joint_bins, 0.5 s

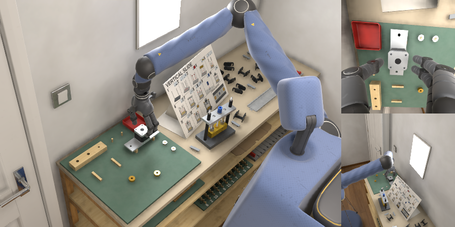R joints 118 18 -125 102 -61 22 -10, 759 -44 967, -2 0 -100, -100 -1 2, 73, tips 0 -49 177, 15 47 178, -15 47 178. Torso joints 664. Base. Camera -219 916 2334, 47 -56 -68, -73 -69 6

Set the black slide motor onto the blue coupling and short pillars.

121 128 127 129 131 119 129 124 128 128 128 128 128 128 128 128 128 128 128 128 128
